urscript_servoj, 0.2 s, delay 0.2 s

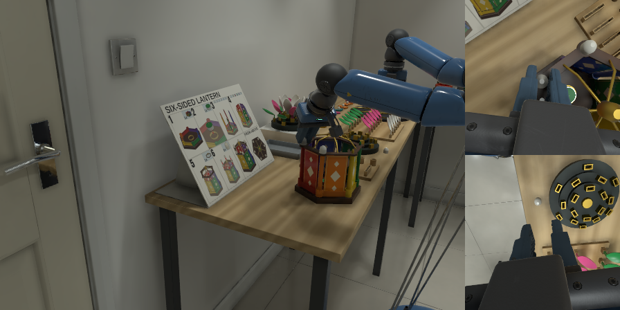R joints 31 -7 118 0 -112 -126, 338 -371 191, 0 1 -100, 100 8 0, 24. L joints -5 -7 107 23 -73 -42, 481 96 168, 41 -41 -81, -71 -70 0, 17. Torso joints 832. Base. Camera 126 1092 489, 48 -81 -34, -86 -51 0
servoj([0.5436, -0.1185, 2.0676, 0.0043, -1.9535, -2.1913]) # right
rq_move(189) # right
servoj([-0.0886, -0.1252, 1.8685, 0.4020, -1.2662, -0.7289]) # left
rq_move(210) # left
set_torso([0.832])
set_base([0.000, 0.000, 0.0000])

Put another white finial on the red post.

servoj([0.5444, -0.1190, 2.0691, 0.0045, -1.9542, -2.1920]) # right
servoj([-0.0883, -0.1270, 1.8679, 0.4023, -1.2665, -0.7319]) # left
rq_move(169) # left
